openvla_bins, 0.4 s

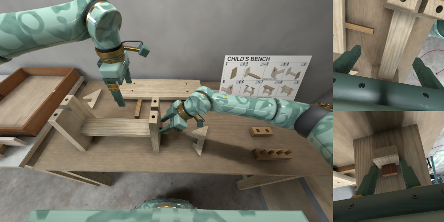R -15 62 531, -63 46 62, -3 79 -61, 46. L -144 -71 427, 0 61 79, -1 79 -61, 105. Base. Head 0 52. Camera 1328, 0 -61 -79

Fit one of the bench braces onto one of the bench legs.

132 113 109 128 128 128 106 128 128 128 128 128 128 243 128 128 128 128 128
